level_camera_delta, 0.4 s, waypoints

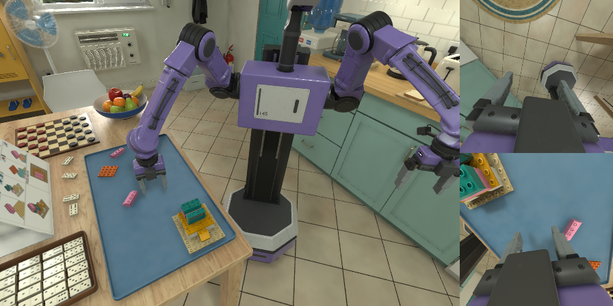R -249 632 592, 1 100 0, -94 1 -35, 62. L 558 479 477, 0 100 0, -98 0 18, 94. Base. Camera 720, 2 62 78, 100 -3 0

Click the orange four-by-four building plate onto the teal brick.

R351536595500520501500 L500500500500500500500 B500500500
